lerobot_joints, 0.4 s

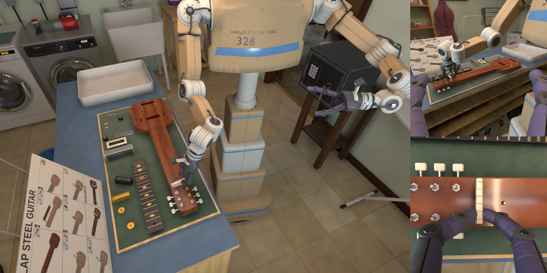R joints 32 6 -27 57 59 -88 127, 454 -367 80, 5 -35 -94, -97 -23 3, 1, tips 0 -8 145, 0 9 146. L joints 59 40 -58 71 -72 59 108, 381 129 372, -25 -97 -7, -97 25 0, 126, tips 0 75 146, 0 -74 147. Torso joints 710. Base. Camera 1009 -345 888, -69 9 -71, 13 99 -1
{"right_j1.pos": 32.1, "right_j2.pos": 5.9, "right_j3.pos": -26.6, "right_j4.pos": 57.3, "right_j5.pos": 58.8, "right_j6.pos": -87.8, "right_j7.pos": 127.3, "right_grip.pos": 1, "right_thumb_x.pos": 0.0, "right_thumb_y.pos": -8.1, "right_thumb_z.pos": 144.7, "right_index_x.pos": 0.0, "right_index_y.pos": 9.3, "right_index_z.pos": 145.9, "left_j1.pos": 59.4, "left_j2.pos": 39.8, "left_j3.pos": -57.8, "left_j4.pos": 70.8, "left_j5.pos": -72.5, "left_j6.pos": 58.9, "left_j7.pos": 108.2, "left_grip.pos": 100, "left_thumb_x.pos": 0.0, "left_thumb_y.pos": 74.6, "left_thumb_z.pos": 146.0, "left_index_x.pos": 0.0, "left_index_y.pos": -74.1, "left_index_z.pos": 146.5, "t1.pos": 709.5, "forward.pos": 0.0, "left.pos": 0.0, "turn_left.pos": 0.0}

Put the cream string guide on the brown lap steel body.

{"right_j1.pos": 32.0, "right_j2.pos": 4.9, "right_j3.pos": -30.3, "right_j4.pos": 54.7, "right_j5.pos": 60.5, "right_j6.pos": -84.5, "right_j7.pos": 129.7, "right_grip.pos": 0, "right_thumb_x.pos": 0.0, "right_thumb_y.pos": 19.9, "right_thumb_z.pos": 127.6, "right_index_x.pos": 0.0, "right_index_y.pos": -33.7, "right_index_z.pos": 111.9, "left_j1.pos": 59.4, "left_j2.pos": 39.8, "left_j3.pos": -57.9, "left_j4.pos": 70.7, "left_j5.pos": -72.5, "left_j6.pos": 58.9, "left_j7.pos": 108.2, "left_grip.pos": 100, "left_thumb_x.pos": 0.0, "left_thumb_y.pos": 74.6, "left_thumb_z.pos": 146.0, "left_index_x.pos": 0.0, "left_index_y.pos": -74.1, "left_index_z.pos": 146.5, "t1.pos": 709.5, "forward.pos": 0.0, "left.pos": 0.0, "turn_left.pos": 0.0}
